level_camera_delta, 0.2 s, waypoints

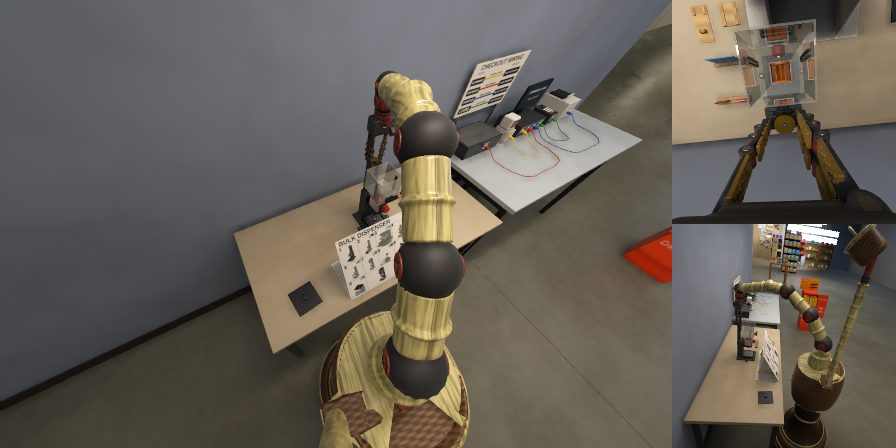R 165 607 774, -1 100 0, -91 -1 -41, 41. Base. Camera 1722, 0 82 58, 100 0 0

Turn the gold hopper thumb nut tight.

R500499500500438499500 B500500500
